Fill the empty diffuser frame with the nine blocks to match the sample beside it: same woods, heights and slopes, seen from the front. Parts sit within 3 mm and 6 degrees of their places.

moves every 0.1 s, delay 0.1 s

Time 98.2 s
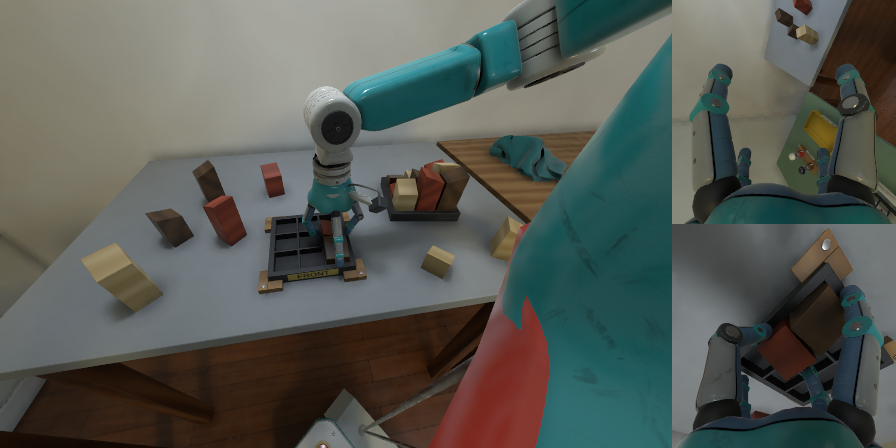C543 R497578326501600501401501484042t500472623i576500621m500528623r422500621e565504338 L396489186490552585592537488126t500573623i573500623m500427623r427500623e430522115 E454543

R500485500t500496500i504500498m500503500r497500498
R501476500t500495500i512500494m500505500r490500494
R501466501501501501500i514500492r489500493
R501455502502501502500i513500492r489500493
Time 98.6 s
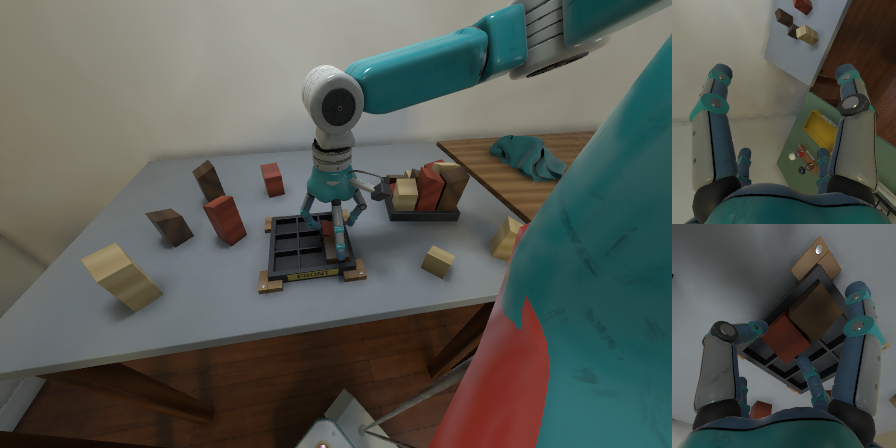C543 R497569327500600501401500485052t500467623i586500617m500533623r415500617e566500340 L396489186490552585592537488126t500573623i573500623m500427623r427500623e430522115 E454543

R504449504503501503500i509500493m500502500r490500493
R508447509507503506500t500499500i506500495r493500494
R513450514511505509500i504500496r496500496
R520462521516507512500r497500497
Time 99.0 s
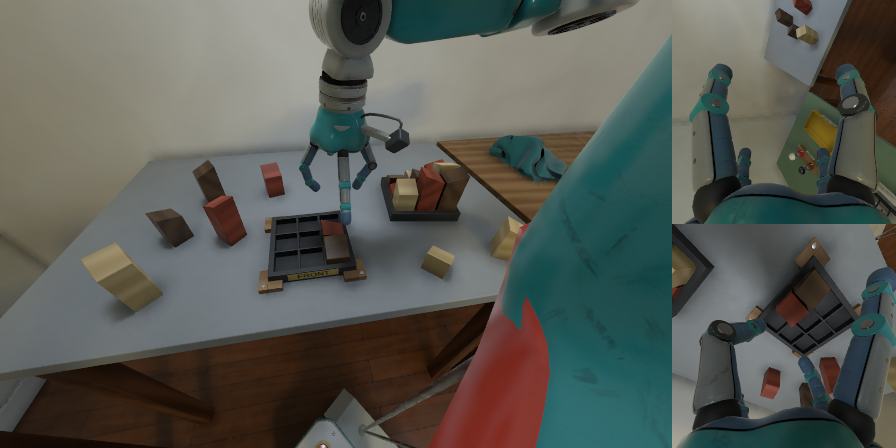C543 R499550330493599509401494488055t500466623i594500610m500534623r407500611e571491343 L396489186490552585592537488126t500573623i573500623m500427623r427500623e430522115 E454543

R528476526519509513500
R537489526519510512500r497500497
R544497525517511509500r497500497
R549503520514510504500
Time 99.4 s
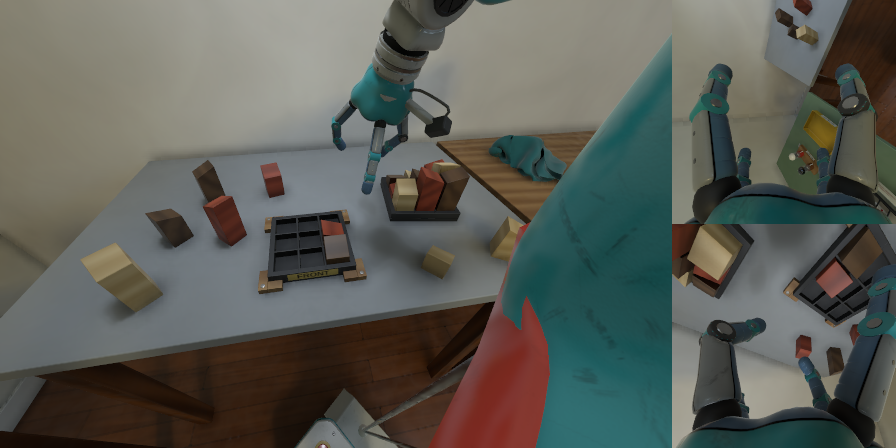C543 R514541342479589540403478499055t500466623i596500608m500534623r407500612e593474337 L396489186490552585592537488126t500573623i573500623m500427623r427500623e430522115 E454543

R553507514510510500500
R555510507505510497500
R555511501501510495500
R551511496498509494500e514475485
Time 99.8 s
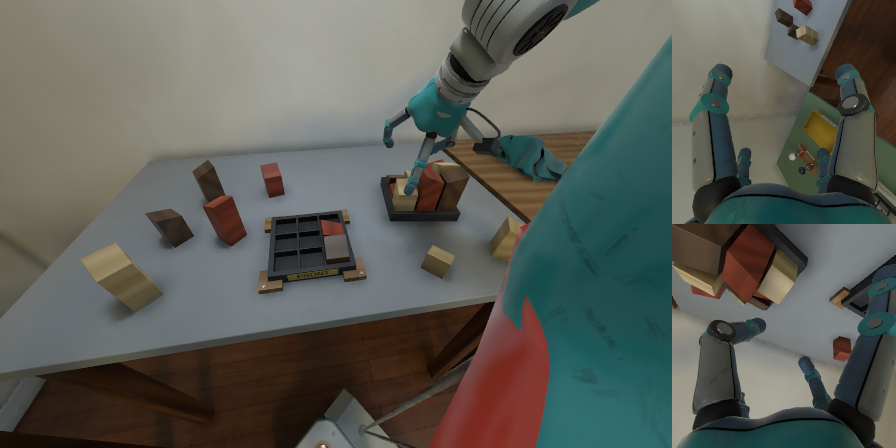C543 R538545347488586550403480511055t500466623i596500608m500534623r407500612e604460329 L396489186490552585592537488126t500573623i573500623m500427623r427500623e430522115 E454543

R545510492496507494500e509479487
R544511488494507494500e504477490
R546512483492508494500
R548513477490509494500
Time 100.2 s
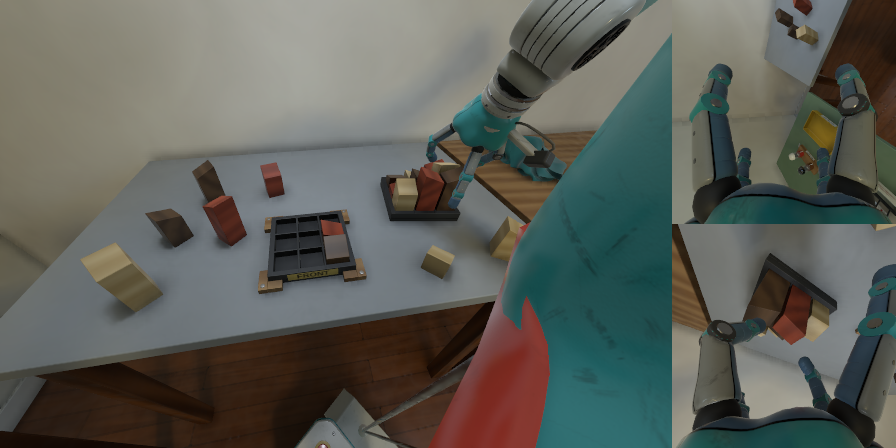C543 R557550341501590543403490523055t500466623i596500608m500534623r407500612e606449325 L396489186490552585592537488126t500573623i573500623m500427623r427500623e430522115 E454543

R546514472488509496500
R541515469487508498500
R535515469488507500500
R528514472490506501500
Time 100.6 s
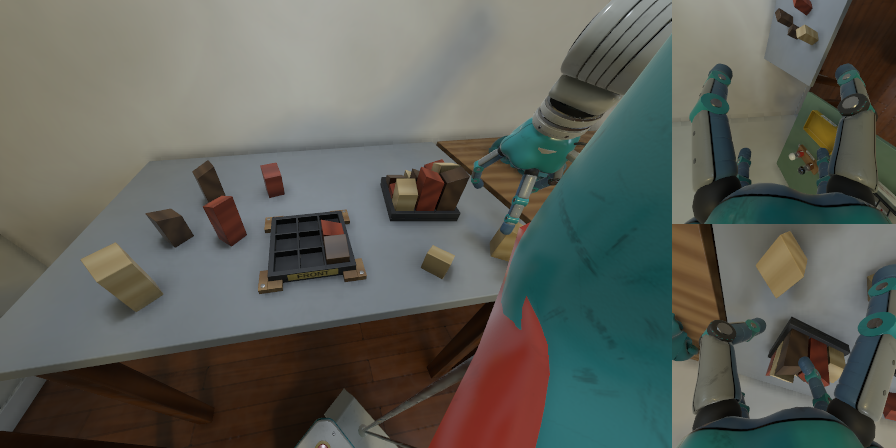C543 R575557328508596526406498535055t500466623i596500608m500534623r407500612e604442324 L396489186490552585592537488126t500573623i573500623m500427623r427500623e430522115 E454543

R521512477492505502500
R514509482495504502500
R508505488497503501500
R504502493
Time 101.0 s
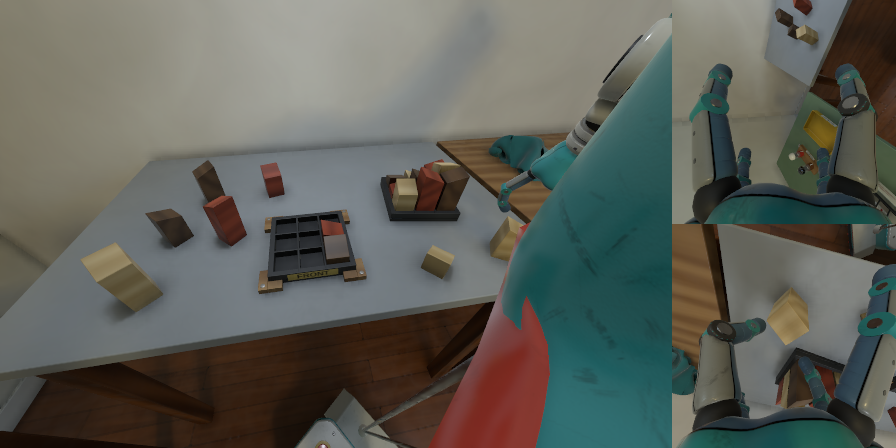C543 R582561321507598518408499540055t500466623i596500608m500534623r407500612e605442323 L396489186490552585592537488126t500573623i573500623m500427623r427500623e430522115 E454543

hold
hold
hold
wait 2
R500505502t500501500m500498500
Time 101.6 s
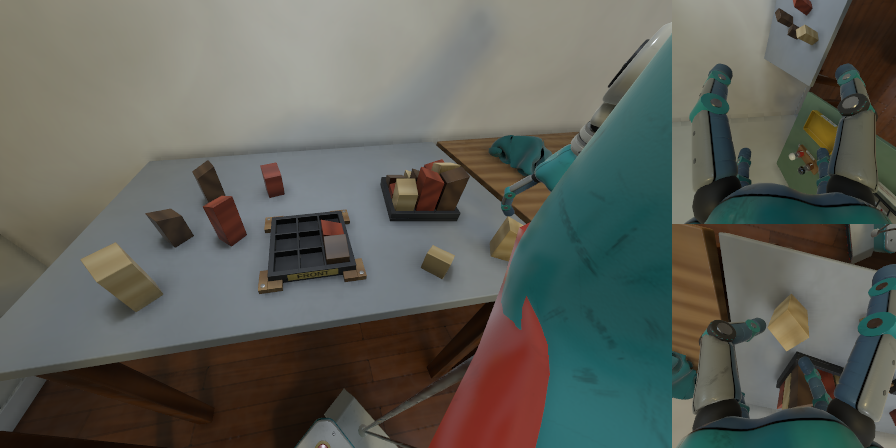C543 R582562320507598517409499541055t500466623i596500608m500534623r407500612e605443323 L396489186490552585592537488126t500573623i573500623m500427623r427500623e430522115 E454543

R499511503499500500500t500505499i499500501m500492498r498500498
R499517503t500501500i500500501m500497500r496500497
R499519502500499500500t500499501i501500500m500501501
R499519501t500498501m500504501
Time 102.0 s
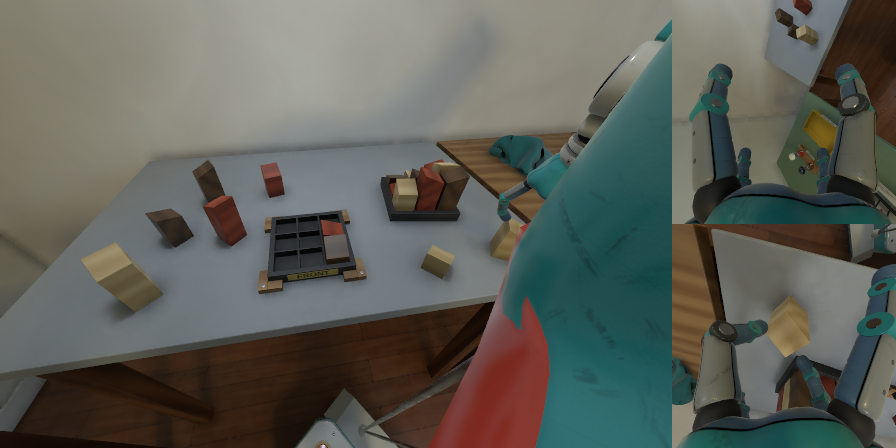C543 R582568321507598516409500541049t500468622i596500608m500530622r407500612e609452323 L396489186490552585592537488126t500573623i573500623m500427623r427500623e430522115 E454543

R499516500
R500512500
R500509500r498500498
hold
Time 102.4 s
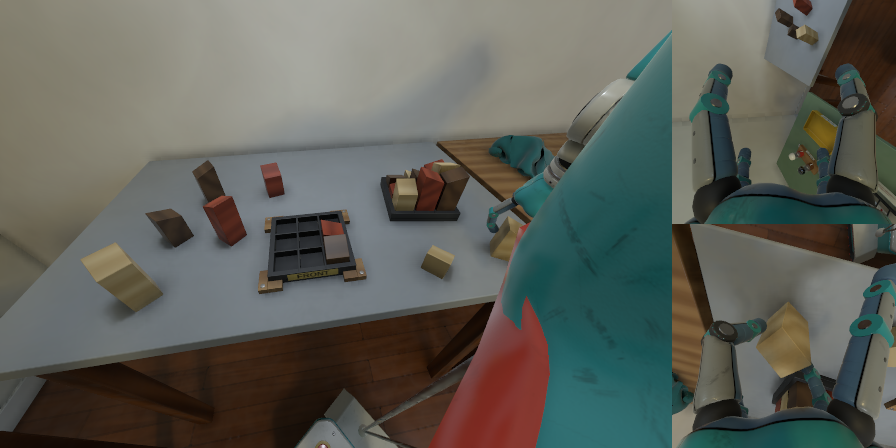C543 R582574321507598517408500540054t500466623i596500609m500534623r405500610e612459322 L396489186490552585592537488126t500573623i573500623m500427623r427500623e430522115 E454543

R500501499
hold
hold
Rt500504500m500496500
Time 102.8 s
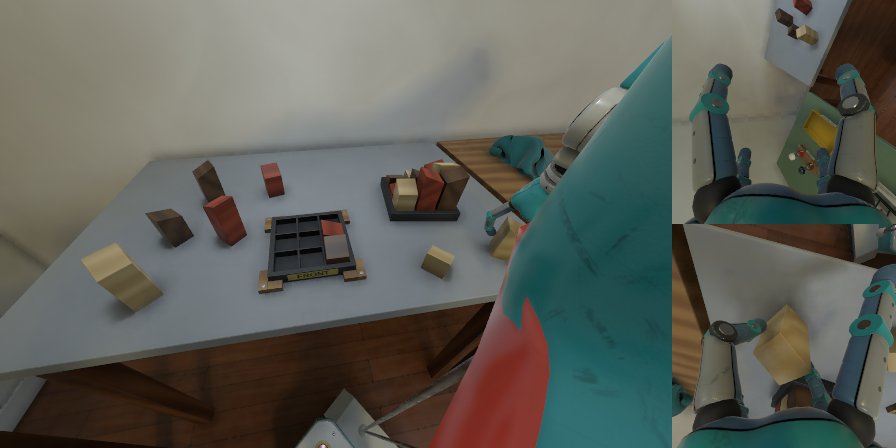C543 R582575321507598517408500540054t500466623i596500609m500534623r406500610e612460322 L396489186490552585592537488126t500573623i573500623m500427623r427500623e430522115 E454543

Rt500508500m500492500r498500498
Rt500508498i499500501m500489497r499500499
Rt500502500i500500499m500498500r498500498
Rt500504501m500497501
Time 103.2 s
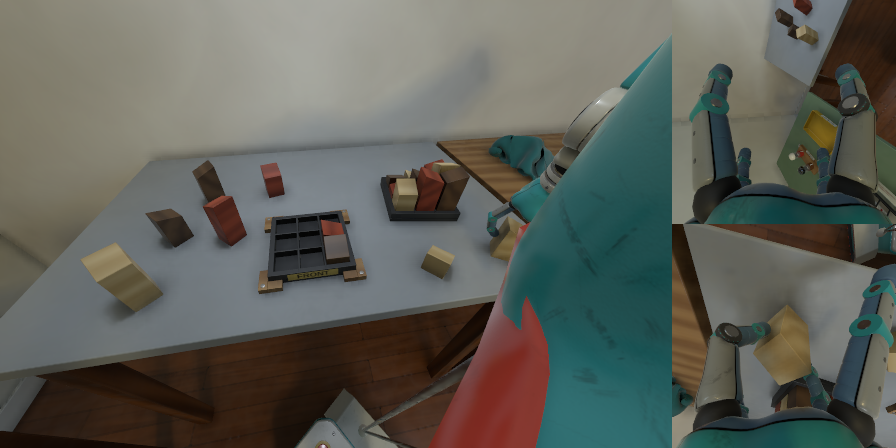C543 R582575321507598517408500540041t500473623i596500609m500527622r406500611e612460322 L396489186490552585592537488126t500573623i573500623m500427623r427500623e430522115 E454543

Rt500509497i499500500m500488496r499500499
Rt500520490i499500501m500472486r501500501
Rt500525485i497500502m500464477r504500503
Rt500523488i496500503m500467480r505500504
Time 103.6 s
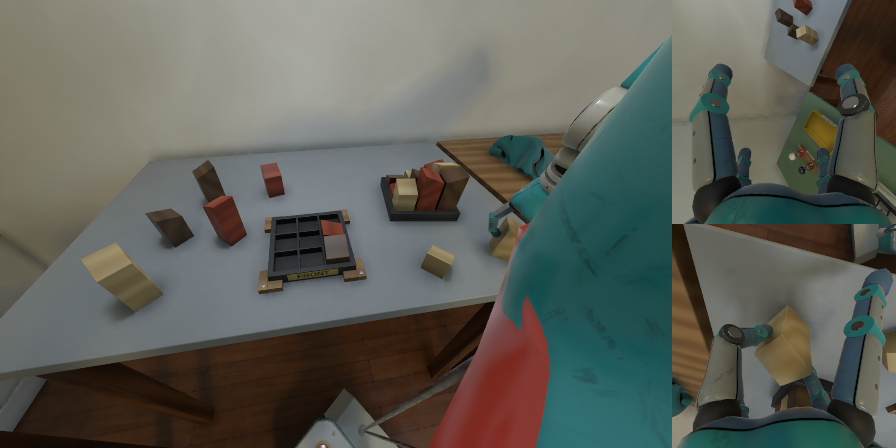C543 R582575321507598517408500540036t500476622i592500612m500525622r408500612e612460322 L396489186490552585592537488126t500573623i573500623m500427623r427500623e430522115 E454543

Rt500523488i495500504m500465479r505500504
Ri494500504r506500504e506501495
Rr504500503e510503491
Re510505490
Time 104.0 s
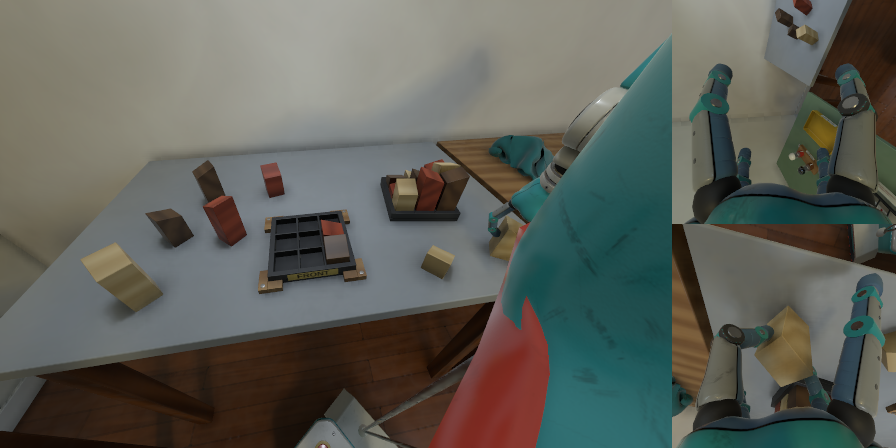C543 R582575321507598517408500540035t500476622i586500617m500525622r414500617e614460320 L396489186490552585592537488126t500573623i573500623m500427623r427500623e430522115 E454543

Ri496500502r502500501e510505490
Ri496500502r501500500e511507488
Ri495500502m500466479e513507486
Ri495500502r503500502e514510483
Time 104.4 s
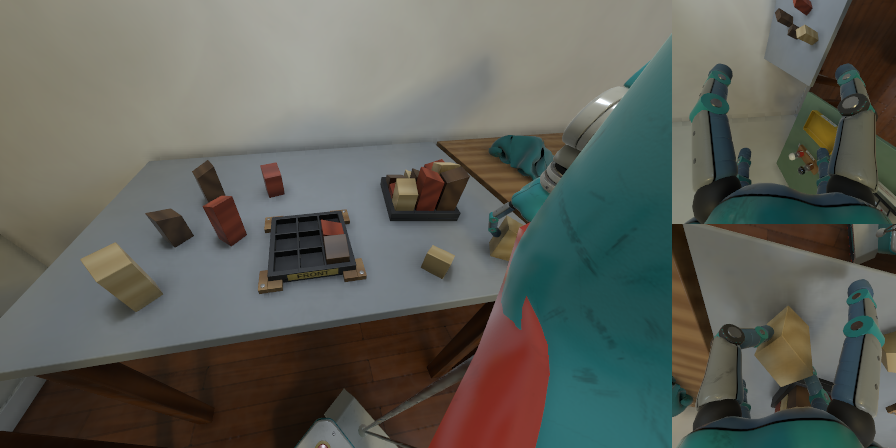C543 R582575321507598517408500540035t500476622i581500619m500525622r416500618e619463315 L396489186490552585592537488126t500573623i573500623m500427623r427500623e430522115 E454543

Ri495500502r505500503e515513480
Re517515476
R500498501r502500501e518516474
Re517519471
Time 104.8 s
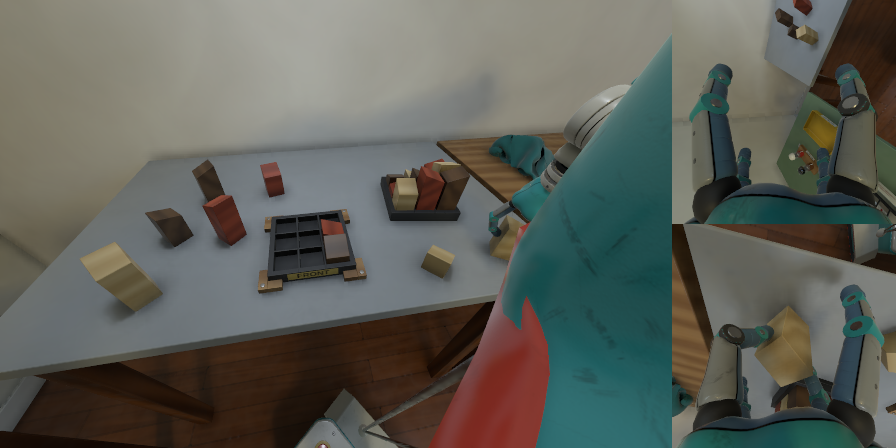C543 R582575321507598517408500540035t500476622i576500621m500525622r420500620e624467309 L396489186490552585592537488126t500573623i573500623m500427623r427500623e430522115 E454543

Rr501500500e515523469
Re514524467
Re511525467
Rr503500501e509527465
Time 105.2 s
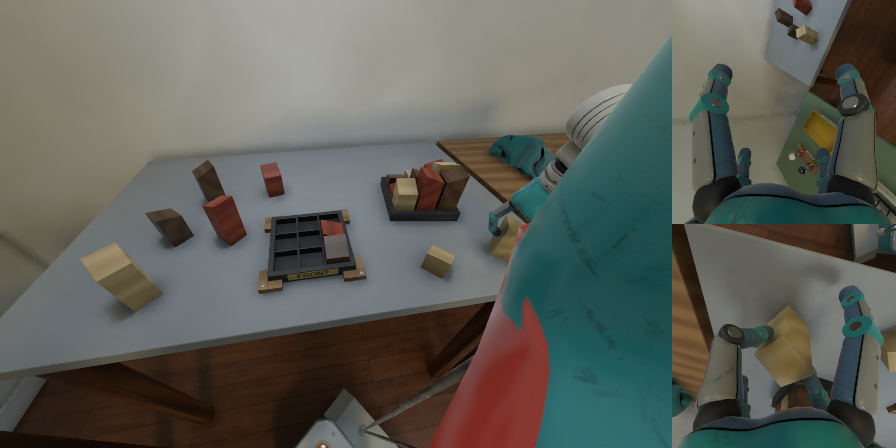C543 R582575321507598517408500540035t500476622i575500622m500525622r422500621e631476296 L396489186490552585592537488126t500573623i573500623m500427623r427500623e430522115 E454543

Re505529466
R499499500e502530466
Re499531465
Re495533465
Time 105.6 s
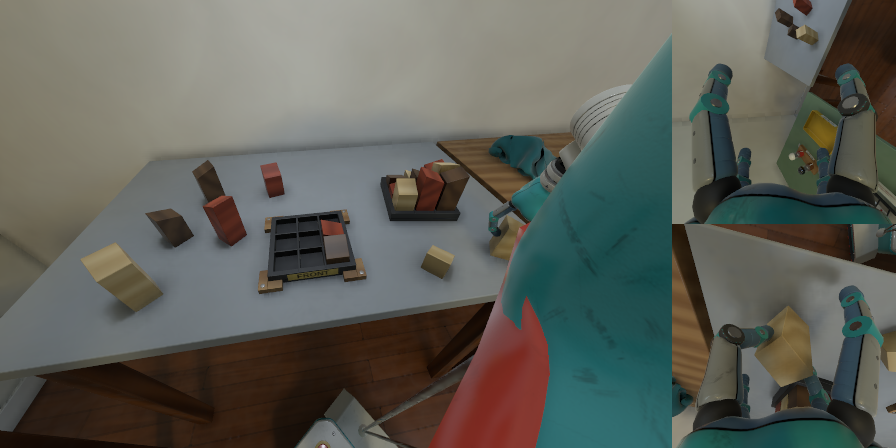C543 R582575321507598516408500540035t500476622i575500622m500525622r424500621e633491277 L396489186490552585592537488126t500573623i573500623m500427623r427500623e430522115 E454543

R500499501e492533466
R500496501e491527471
R500488500501500500500e496510484
R500479500e502495496
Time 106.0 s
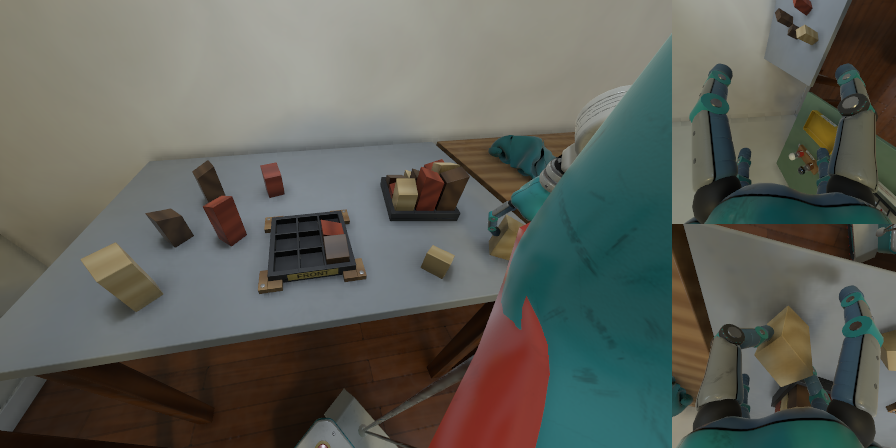C543 R582574321507598517409500540035t500476622i575500622m500525622r424500621e630501266 L396489186490552585592537488126t500573623i573500623m500427623r427500623e430522115 E454543

R500469501500499499500
R497460505500497499500
R493454511499493500500e505485516
R488452518498488500500e502487527
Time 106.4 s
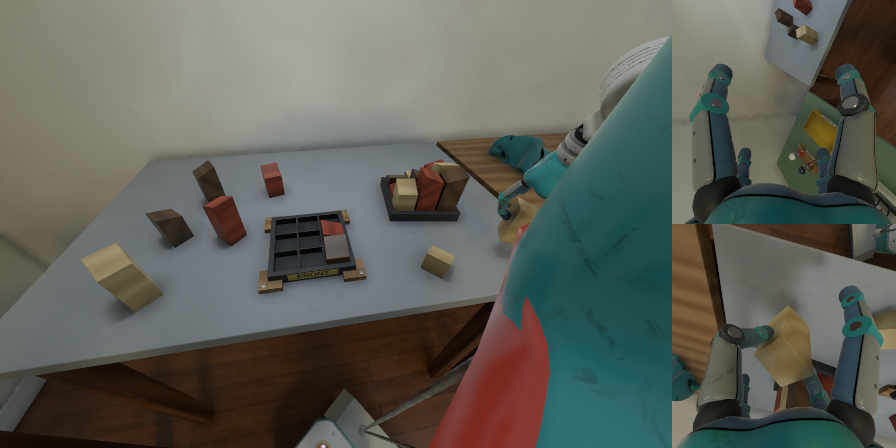C543 R581560322508598517407501537035t500476622i575500622m500525622r424500622e633494270 L396489186490552585592537488126t500573623i573500623m500427623r427500623e430522115 E454543

R482458525497483499500
R475466531497480499500
R470474534497478499500
R466480533497477500500
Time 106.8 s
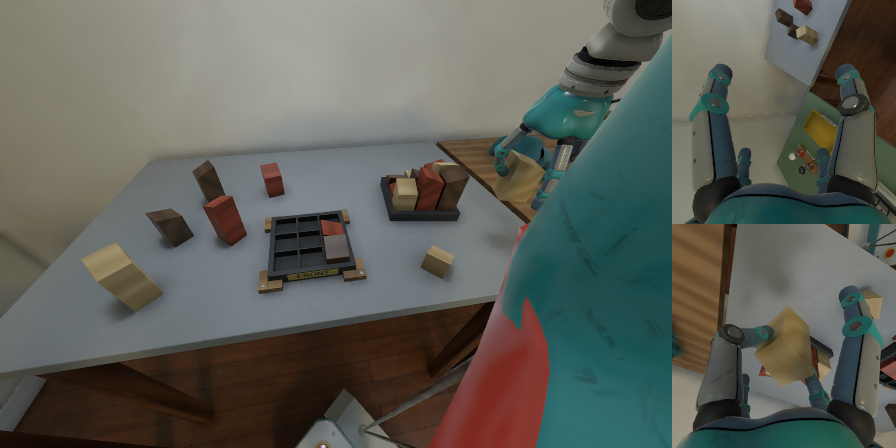C543 R572544334504599515401503512035t500476622i575500622m500525622r424500622e630488291 L396489186490552585592537488126t500573623i573500623m500427623r427500623e430522115 E454543

R462484530497477500500
R459487528498477500500
R456490525498476501500
R455492521498476501500e469490543
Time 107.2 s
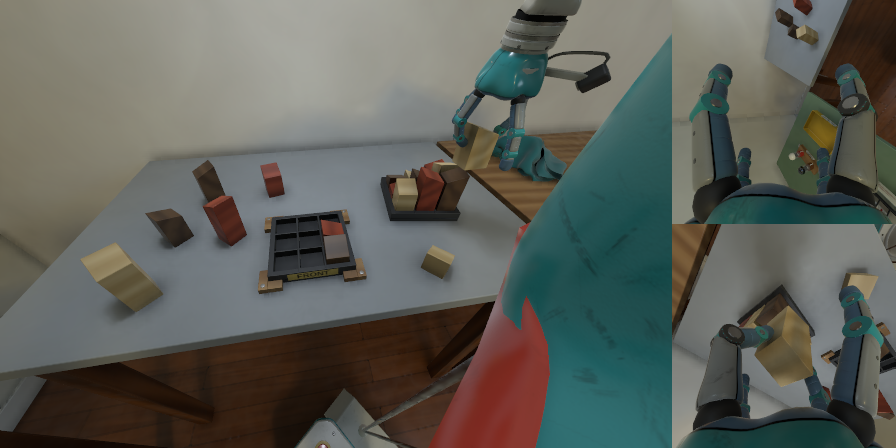C543 R557538345501599512402503482035t500476622i575500622m500525622r424500622e623483308 L396489186490552585592537488126t500573623i573500623m500427623r427500623e430522115 E454543

R454493517498476501500e466496539
R453495513499476501500e465505534
R452496508499475502500
R452498504499474502500e464516525
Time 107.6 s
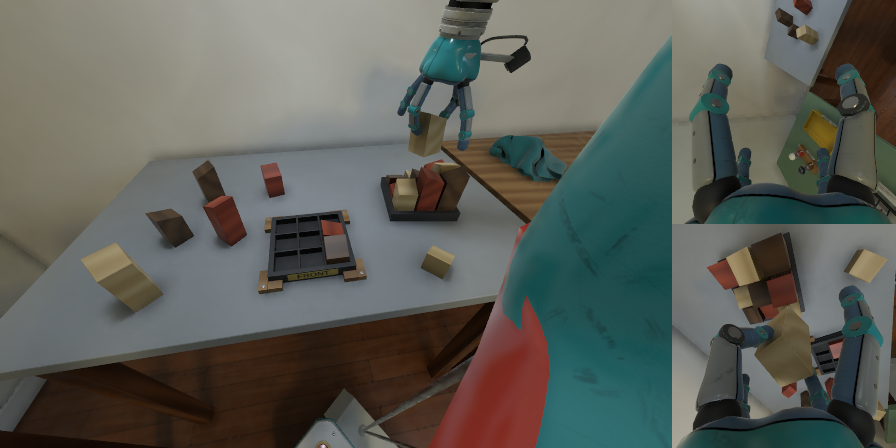C543 R535536353497600508417502444035t500476622i575500622m500525622r424500622e604483328 L396489186490552585592537488126t500573623i573500623m500427623r427500623e430522115 E454543

R453499499500474503500e464516521
R456500495500474503500
R459502490500473503500t500522489m500465478
R462504486500472503500
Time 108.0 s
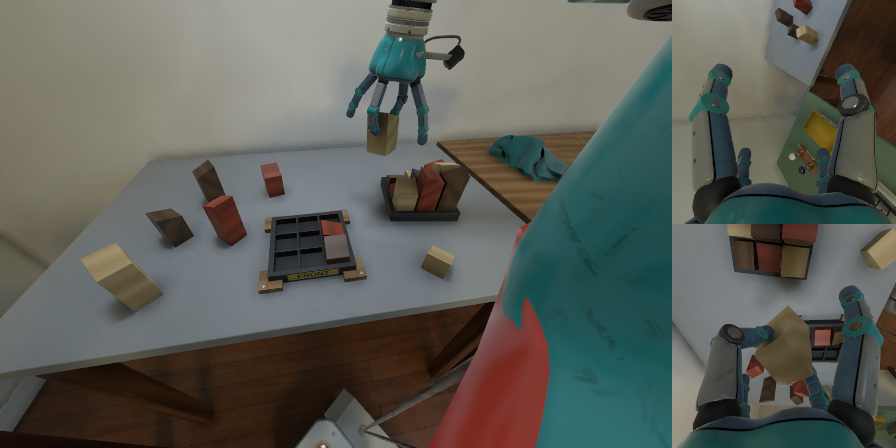C543 R515536352491600504445498417035t500476622i575500622m500525622r424500622e589490336 L396489186490552585592537488126t500573623i573500623m500427623r427500623e430522115 E454543

R467507484501471503500
R471510482501471504500
R475515480502472504500
R479521480502474504500
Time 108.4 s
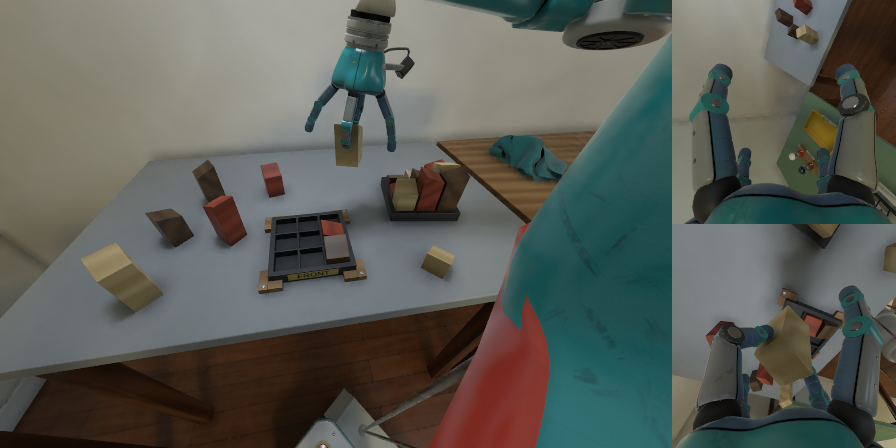C543 R503540346487599500479498402035t500476622i575500622m500525622r424500622e581495338 L396489186490552585592537488126t500573623i573500623m500427623r427500623e430522115 E454543

R484528483501478503500m500467479
R490532488501484503500
R495530493501491502500
R498524497501496501500
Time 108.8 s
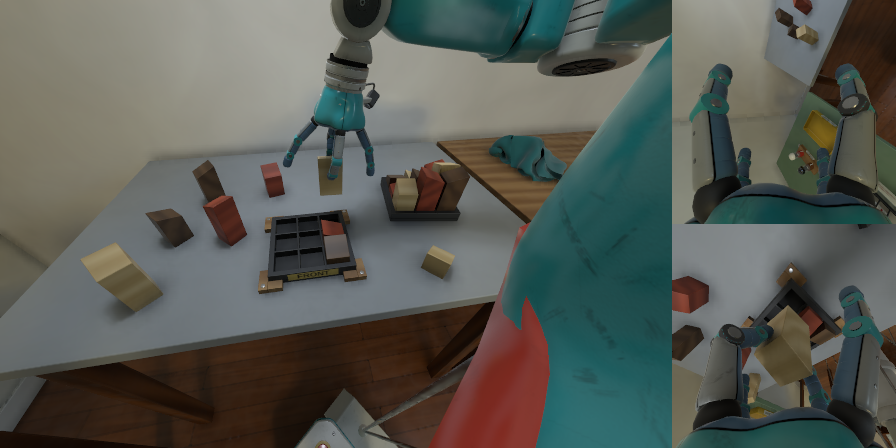C543 R495553338482598497514500401035t500476622i575500622m500525622r424500622e577503336 L396489186490552585592537488126t500573623i573500623m500427623r427500623e430522115 E454543

R500515499
R501508500
R500503500
hold
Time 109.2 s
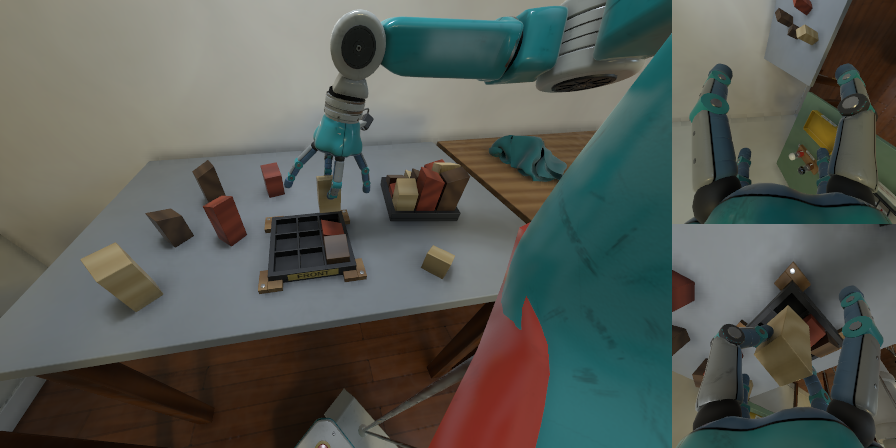C543 R495560338482598498516501401035t500476622i575500622m500525622r424500622e576506335 L396489186490552585592537488126t500573623i573500623m500427623r427500623e430522115 E454543

hold
hold
hold
hold
R501502500499500500500
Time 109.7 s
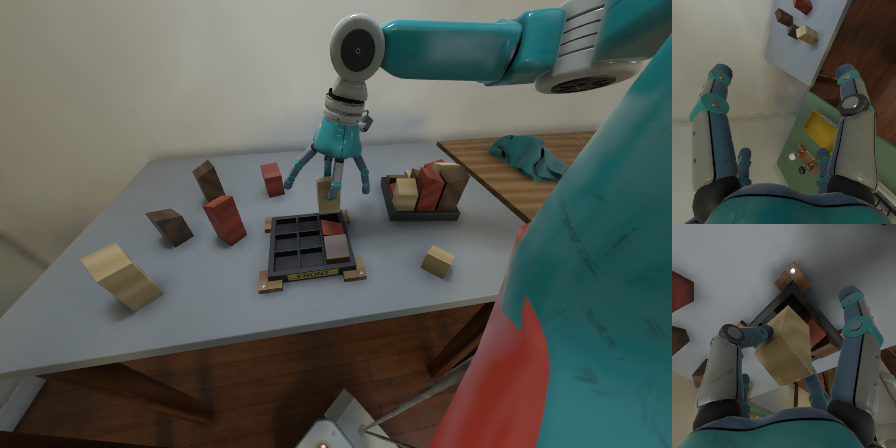C543 R495560338482598498516501401035t500476622i575500622m500525622r424500622e576506335 L396489186490552585592537488126t500573623i573500623m500427623r427500623e430522115 E454543

R502506500
R502511499
R501514499
R500514499
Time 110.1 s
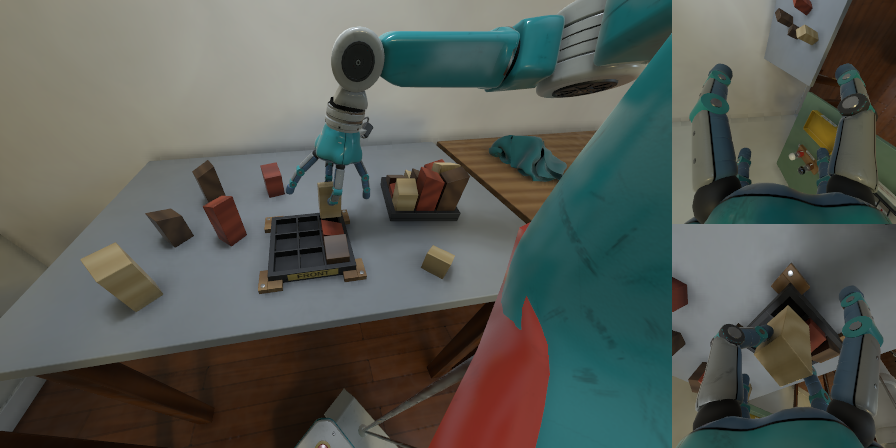C543 R495565338482598497516500401035t500476622i575500622m500525622r424500622e577507334 L396489186490552585592537488126t500573623i573500623m500427623r427500623e430522115 E454543

R500511500
R500506500
hold
R500499500500501500500
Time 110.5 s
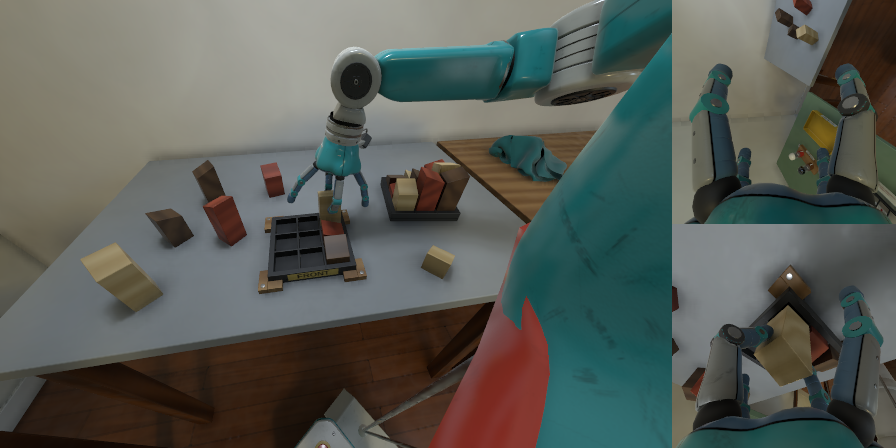C543 R495568338482598497516500401035t500476622i575500622m500525622r424500622e576509333 L396489186490552585592537488126t500573623i573500623m500427623r427500623e430522115 E454543

hold
hold
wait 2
R501500499
R501501499500499501500
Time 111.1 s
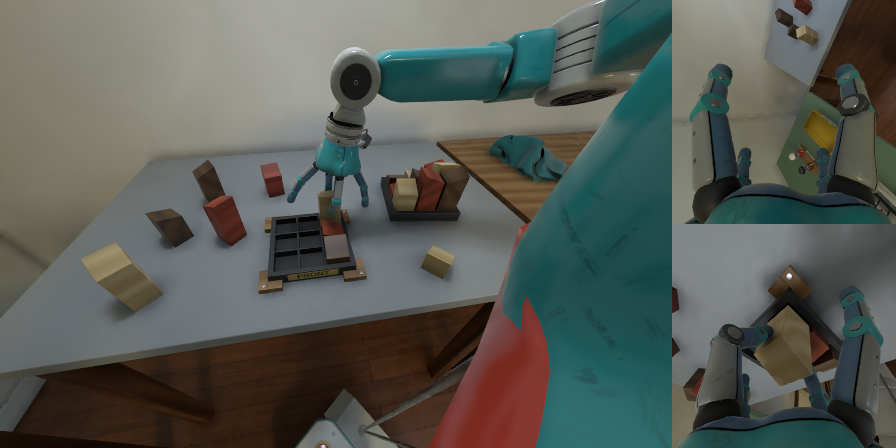C543 R495568338482598497515499401035t500476622i575500622m500525622r424500622e576509333 L396489186490552585592537488126t500573623i573500623m500427623r427500623e430522115 E454543

R501503499
R501503500
R500504500
R500504500
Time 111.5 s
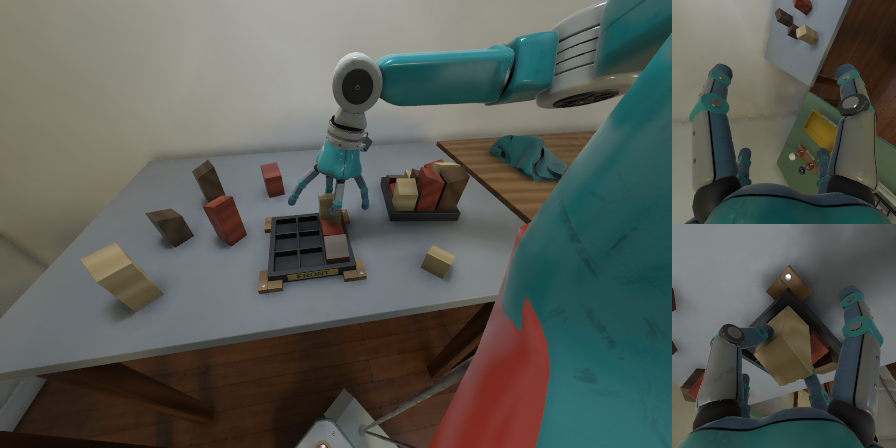C543 R495570338481598497516500401035t500476622i575500622m500525622r424500622e577510332 L396489186490552585592537488126t500573623i573500623m500427623r427500623e430522115 E454543

R500505499
R500505499
R500504500
R500504500
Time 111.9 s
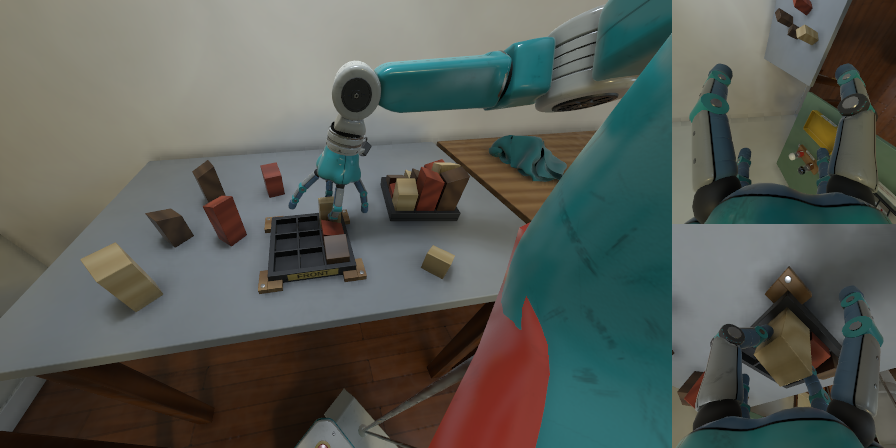C543 R495573338481598497516500401035t500476622i575500622m500525622r424500622e576511332 L396489186490552585592537488126t500573623i573500623m500427623r427500623e430522115 E454543

R500503499
R501501499
hold
hold
